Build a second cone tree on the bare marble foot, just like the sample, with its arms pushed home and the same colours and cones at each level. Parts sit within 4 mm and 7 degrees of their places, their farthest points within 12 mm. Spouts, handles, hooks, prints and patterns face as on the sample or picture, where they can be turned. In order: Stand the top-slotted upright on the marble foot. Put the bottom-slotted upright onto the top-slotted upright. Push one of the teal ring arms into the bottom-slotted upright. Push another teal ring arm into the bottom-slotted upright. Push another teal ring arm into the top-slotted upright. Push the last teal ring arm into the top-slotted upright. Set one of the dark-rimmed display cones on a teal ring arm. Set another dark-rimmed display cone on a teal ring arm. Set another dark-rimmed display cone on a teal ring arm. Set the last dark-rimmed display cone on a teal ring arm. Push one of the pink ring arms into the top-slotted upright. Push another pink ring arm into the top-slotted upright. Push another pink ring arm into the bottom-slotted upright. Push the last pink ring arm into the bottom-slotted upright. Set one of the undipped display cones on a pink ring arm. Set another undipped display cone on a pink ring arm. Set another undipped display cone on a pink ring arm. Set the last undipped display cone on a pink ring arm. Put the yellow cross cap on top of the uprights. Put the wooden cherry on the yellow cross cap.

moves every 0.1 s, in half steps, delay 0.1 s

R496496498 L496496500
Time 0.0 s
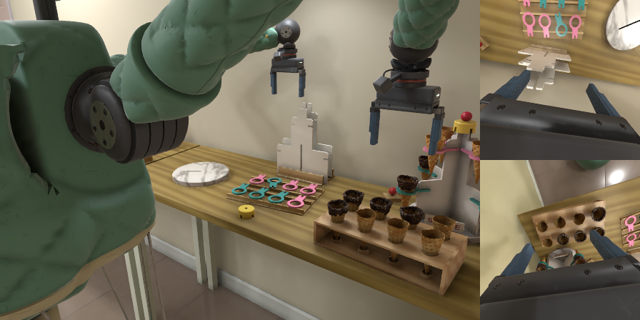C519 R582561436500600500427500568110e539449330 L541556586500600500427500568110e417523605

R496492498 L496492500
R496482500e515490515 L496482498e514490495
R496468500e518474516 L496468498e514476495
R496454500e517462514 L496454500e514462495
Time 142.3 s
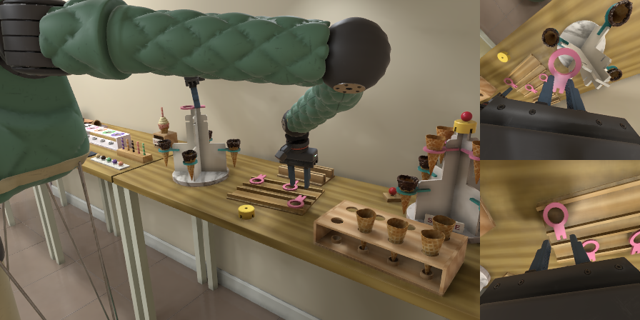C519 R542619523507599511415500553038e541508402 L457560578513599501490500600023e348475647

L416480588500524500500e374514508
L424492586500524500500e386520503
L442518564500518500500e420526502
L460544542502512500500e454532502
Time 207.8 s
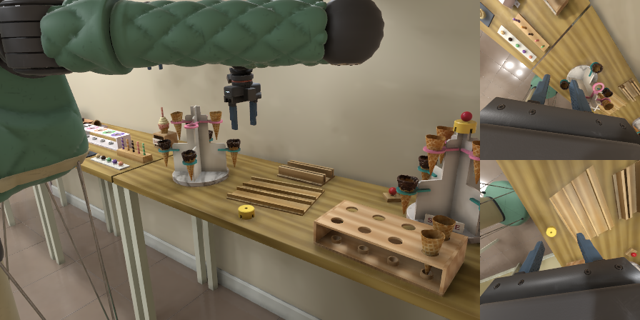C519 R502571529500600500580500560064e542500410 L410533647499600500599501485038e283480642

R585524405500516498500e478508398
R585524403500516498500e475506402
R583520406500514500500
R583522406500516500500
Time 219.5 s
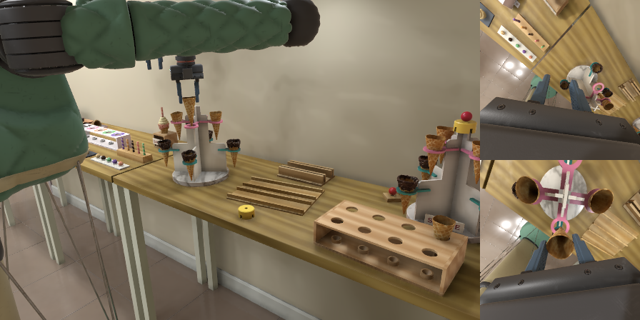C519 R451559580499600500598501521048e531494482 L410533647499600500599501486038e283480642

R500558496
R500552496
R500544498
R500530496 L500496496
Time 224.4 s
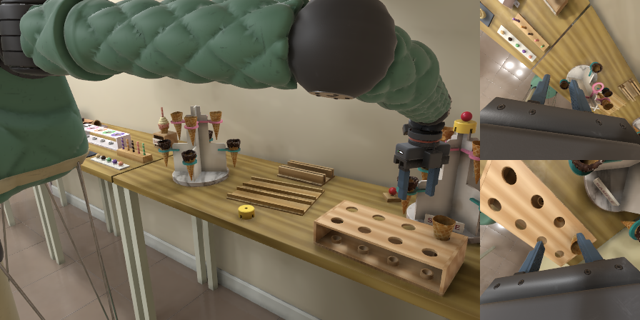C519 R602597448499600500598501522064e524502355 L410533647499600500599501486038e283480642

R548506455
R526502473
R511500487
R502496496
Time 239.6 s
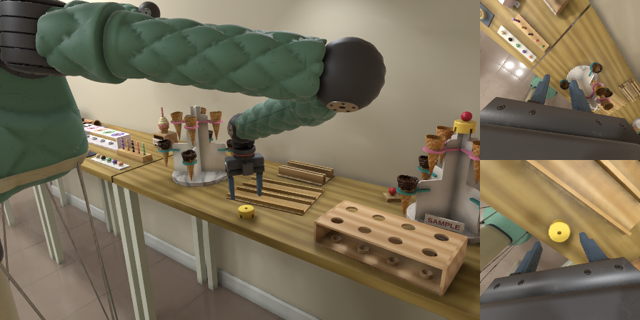C519 R499620509500600500598499522073e539516399 L410533647499600500599501486038e283480642

R500520498
R498538498
R498548500
R498550498e500524524
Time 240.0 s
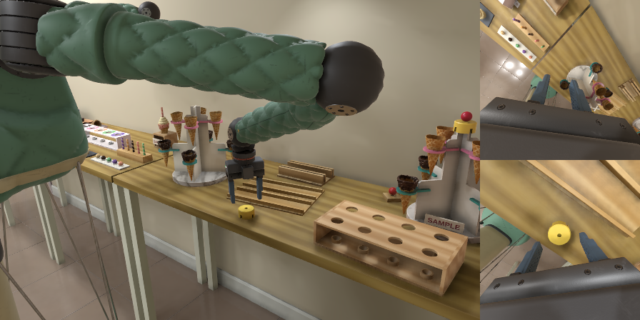C519 R499624509501600500598499522073e539518401 L410533647499600500599501486038e283480642

R500542498e500518522
R500532496
R498520496
R500508498
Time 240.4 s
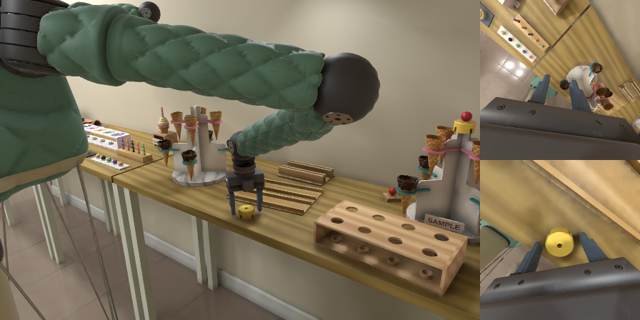C519 R498634509500600500598500522073e539522403 L410533648499600500599501486038e283480642

hold
hold
R500498498500500500460
R500498498500500500460
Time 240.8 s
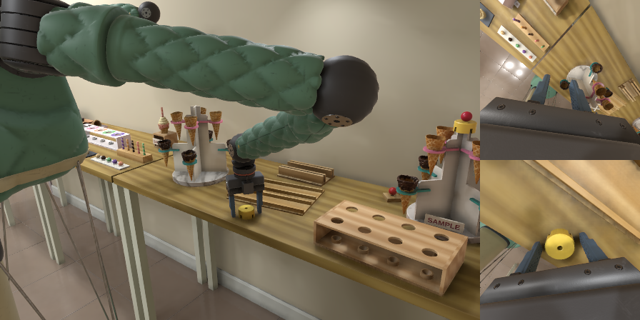C519 R498635509500600500598500522073e539523404 L410533647499600500599501486038e283480642

R500498498500500500460
R500498496500500500490
R500498496500500500490
R500498498500500500490
R500498498
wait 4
R500488498
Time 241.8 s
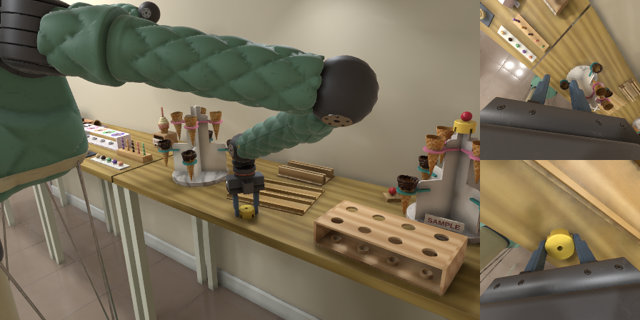C519 R498635509500600500598500522051e539523404 L410533648499600500599501486038e283480642

R500476498
R497456506502498500500
R490438517500496500500
R479420534500492502500e511468535
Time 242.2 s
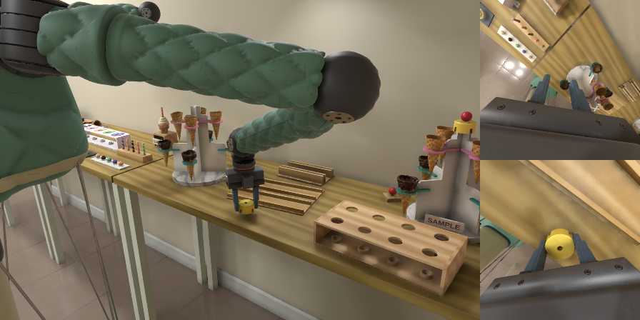C519 R498629511501600501597499523051e539522403 L410533647499600500599501486038e283480642

R471412553500488502500e514464559
R464408570500486500500
R459408580500484500500
R459412580500484500500
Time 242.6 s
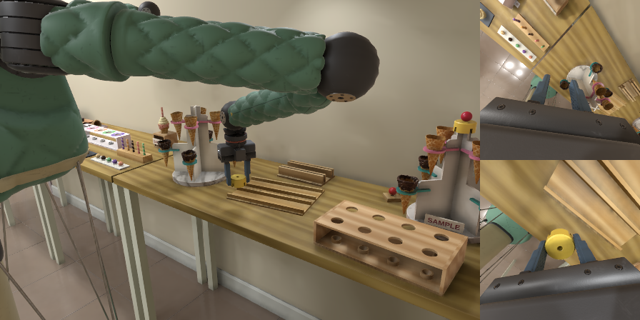C519 R492611523500600500595500531051e541514413 L410533647499600500599501486038e283480642

R457410580500482500500e506462600
R457408580500482500500
R457408580500482500500
R459410580500484500500
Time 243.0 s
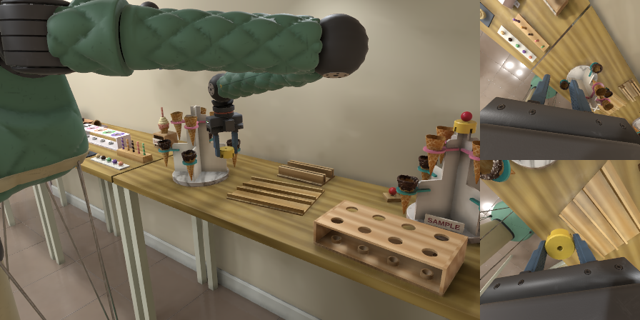C519 R483592541500600500590500543051e543506431 L410533648499600500599501486038e283480642

R459410578500484500500
R459408580502482500500e487458594
R457410580502482500500e481456594 Le515498505
R459412580500484500500e479460592
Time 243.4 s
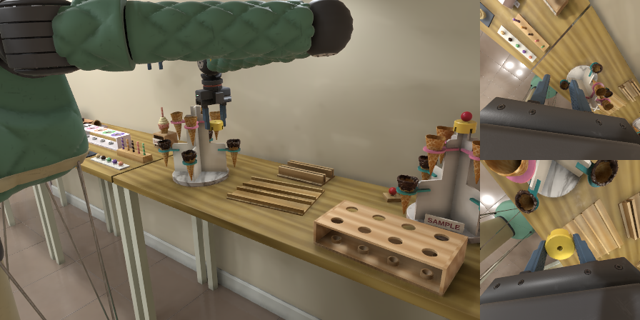C519 R474573558500600500584500554051e541498450 L410533648499600500599501486038e283480642

R458416582500484500500e471464599
R454434587500482500500e468474602
R452452591502482500500e464486602
R453486593502484500500e456506609
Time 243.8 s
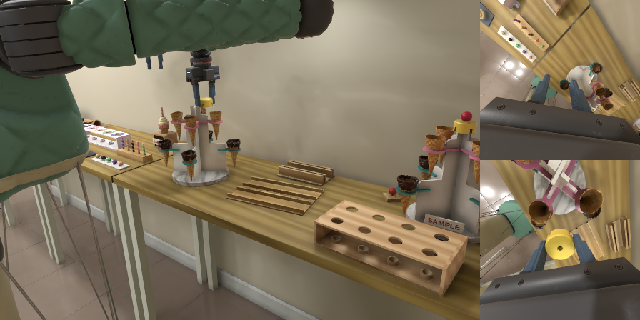C519 R465558577500600500577500564051e535489470 L410533648499600500599501486038e283480642

R453504593502484500500e452516607
R461514576502488500500e458518586
R469516557502490500500
R483506534
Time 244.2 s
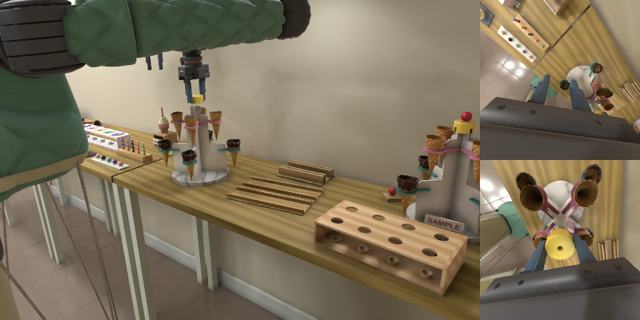C519 R456560595500600500570500572051e527489489 L410534648499600500599501486038e283480642

R491502513
hold
hold
R500496498500498500500
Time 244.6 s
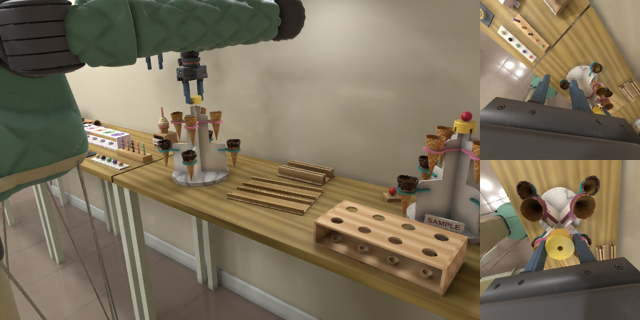C519 R454561599500600501569499573051e524490494 L410533647499600500599501485038e283479642

hold
hold
R500498496
hold
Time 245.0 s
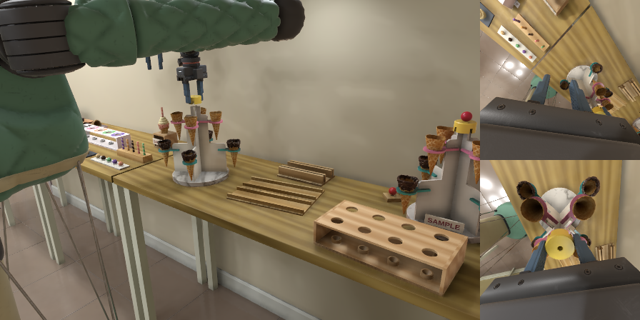C519 R454561599500600500568499573051e524490494 L410533648499600500599501486038e283480642

hold
hold
hold
hold
R500502498
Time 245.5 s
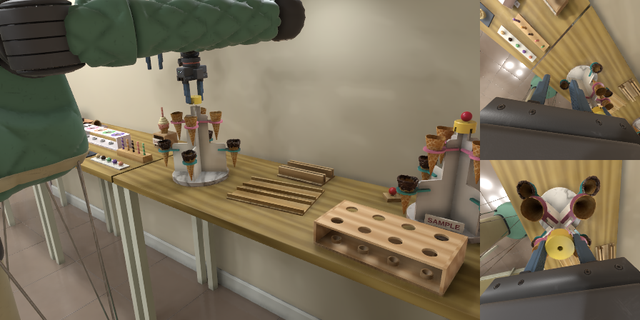C519 R454561599500600500568499573051e524490494 L410533647499600500599501485038e283480642

R500506496
R498510496
R500512496
R500512496
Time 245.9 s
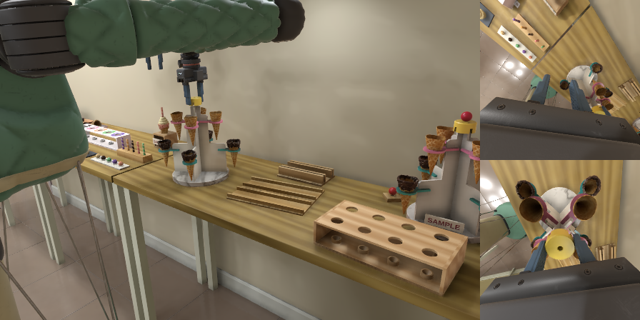C519 R454562599500600500568499573051e524491494 L410533648499600500599501486038e283480642

R500512496
R500512496
R500512496
R502512496
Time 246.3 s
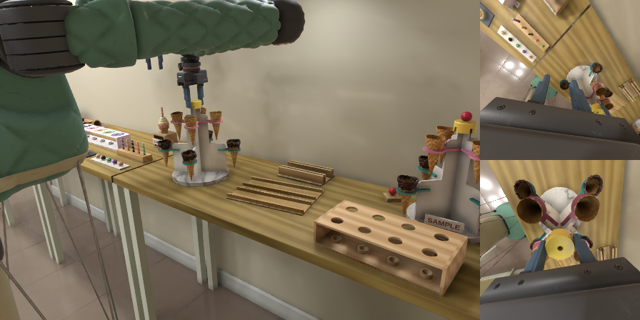C519 R454565599500600500568499573051e524493494 L410533647499600500599501486038e283480642

R502512496500500502500
R502510496
R502510496
hold
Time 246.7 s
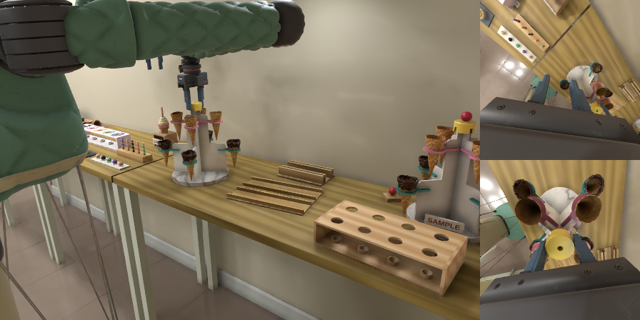C519 R454567599500600501568500573051e524494494 L410533647499600500599501486038e283479642

hold
R500504496
R500498496500500500523
hold
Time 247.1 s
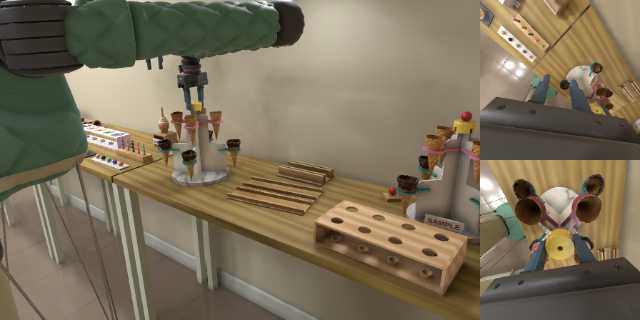C519 R454567599500600501568500573051e524494494 L410533648499600500599501486038e283480642

hold
hold
R498496496
hold
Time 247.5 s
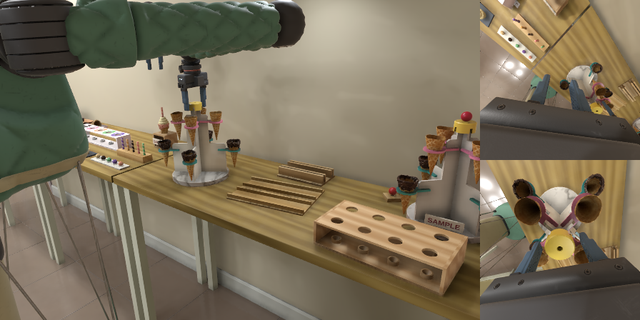C519 R454567599500600500568500573074e524494494 L410533648499600500599501486038e283480642

R500494496
R500488496
R500476498
R502458496
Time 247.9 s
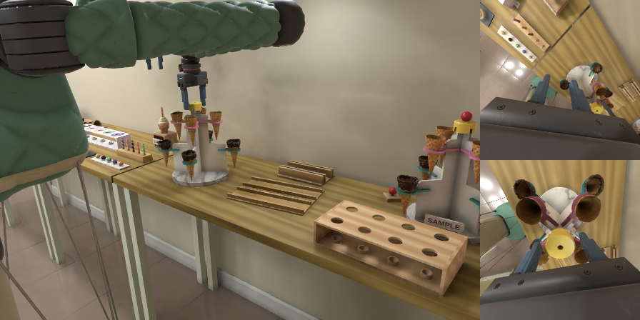C519 R454566599500600500568500573074e524494494 L410533648499600500599501486038e283480642

R509446493
R527450485
R548468475
R575498463
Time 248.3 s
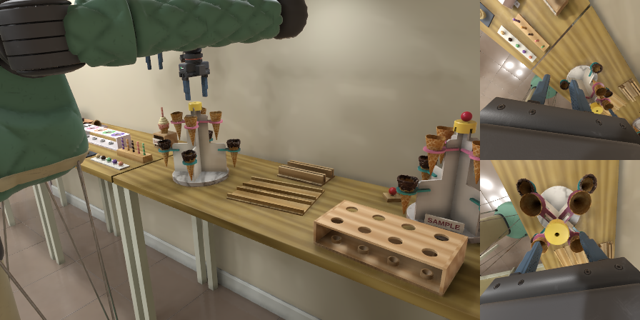C519 R458556598500600501568500573074e526489492 L410533648499600500599501485038e283480642

R596522455500502502475e532518437
R608538450
R612540449500500500500
R610542449
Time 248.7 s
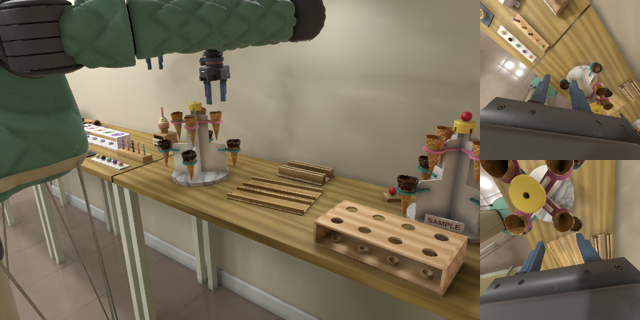C519 R478562588499600501568500573051e533491477 L410533647499600500599501486038e283480642

R608540450
R609542447
R609542447e516524438
R610542449e513518445
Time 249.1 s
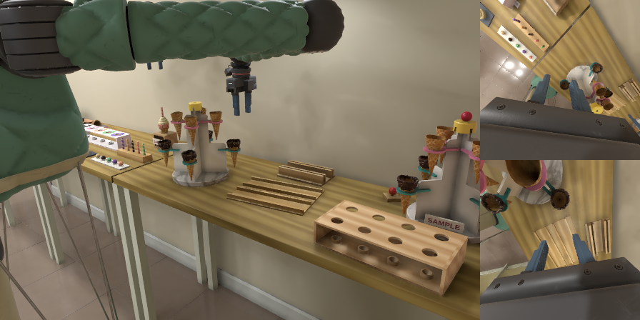C519 R501571578499600500568500573049e539496460 L410533648499600500599501486038e283480642

R615542447
R613544447
R614542449
R610542449
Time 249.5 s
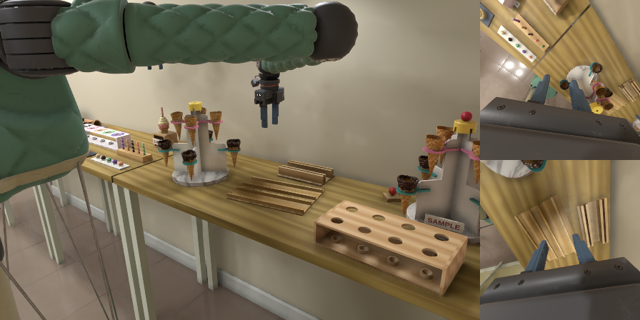C519 R526581568499600500568500573049e542500445 L410533647499600500599501486038e283480642

R610540449
R610542449e502518476
R611540447500500498500
R608540450
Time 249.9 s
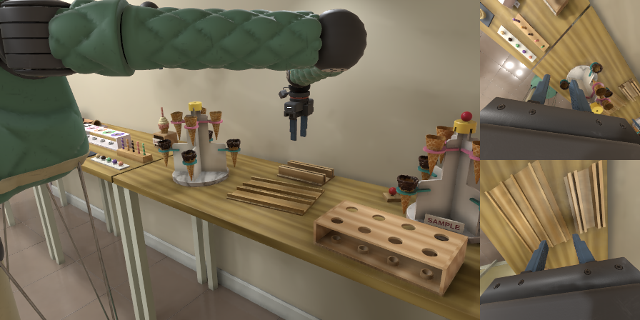C519 R549590558499600500568500573049e543504435 L410533647499600500599501486038e283480642

R610542449
R612544449
R610540449
R611542447
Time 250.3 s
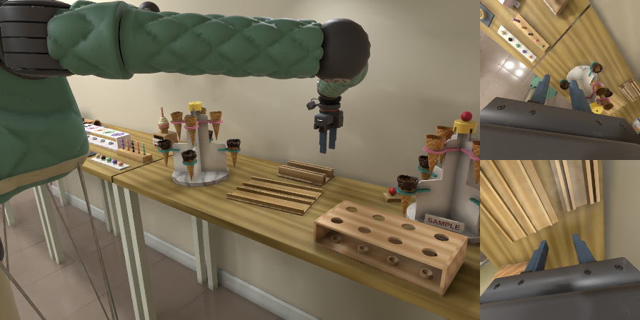C519 R573600548499600500568500573049e543508429 L410533647499600500599501486038e283480642

R609542447e496528518
R611542447e497528532
R612542449
R608542450
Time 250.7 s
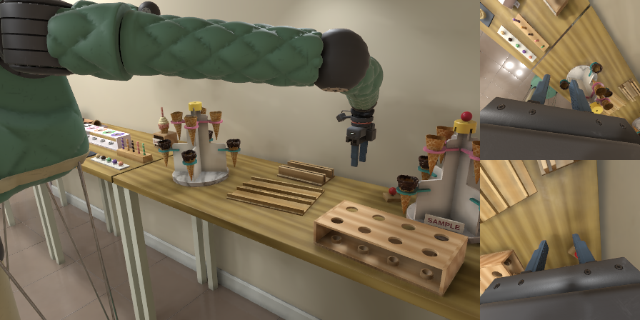C519 R597609537499600500568501573049e542513428 L410533647499600500599501486038e283480642

R600538454
R581532462
R560520472
R535510483
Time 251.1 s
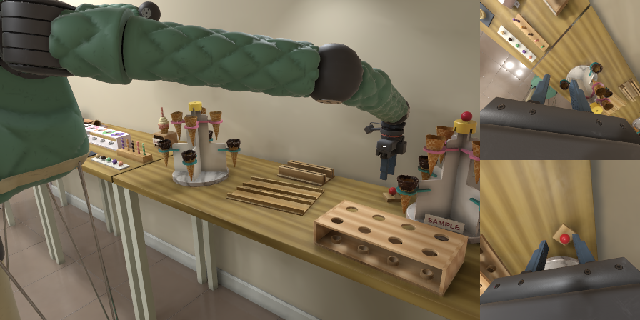C519 R616617529499600500568501573049e541519433 L410533647499600500599501486038e282480642

R515502493
R502498496
hold
hold
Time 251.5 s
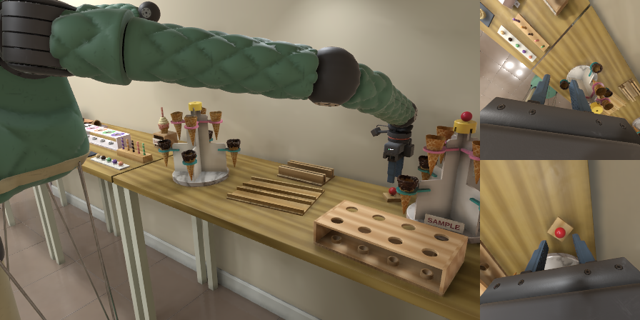C519 R620618527500600500568500573049e541521435 L410533647499600500599501486038e282480642

hold
hold
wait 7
R500506498
R500516498
